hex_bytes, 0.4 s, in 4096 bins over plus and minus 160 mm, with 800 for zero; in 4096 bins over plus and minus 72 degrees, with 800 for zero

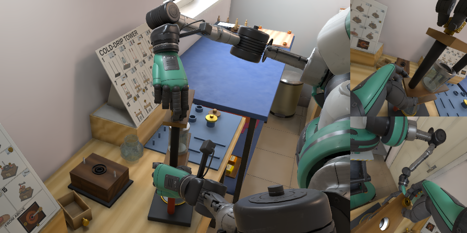R 19 405 636, 0 100 0, 23 0 -97, 29, tips 15 25 125, 24 69 125, 6 69 125, -10 40 66, -21 39 59. L 19 582 632, 13 53 84, 99 0 -16, 35, tips 16 -11 124, 16 -77 125, 6 -45 62, -10 -43 56, -22 -42 51. Base. Camera 1565, 2 55 83, 100 -4 0

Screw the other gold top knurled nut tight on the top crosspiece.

8078107FC7FA805566B31800800800800800800800800800800800800800800800800800800800800800CA98147F5800800800800800800800800800800800800800800800800
